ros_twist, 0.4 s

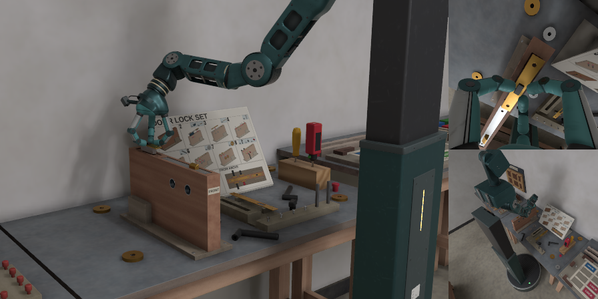R 539 222 226, 2 9 -100, -18 -98 -9, 20, tips 0 -23 137, 13 8 135, -14 8 135. Base. Camera -689 1244 592, 66 -72 -23, -74 -68 0

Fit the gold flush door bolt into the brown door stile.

twist: {linear: {x: -0.001, y: 0.001, z: -0.037}, angular: {x: 0.00, y: 0.00, z: 0.00}}
gripper: {position: 0.005}
thumb: {thumb_x: 0.000, thumb_y: 0.000, thumb_z: 0.000}
index: {index_x: 0.000, index_y: 0.000, index_z: 0.000}
middle: {middle_x: 0.000, middle_y: 0.000, middle_z: 0.000}
cmd_vel: {linear: {x: 0.000, y: 0.000}, angular: {z: 0.000}}
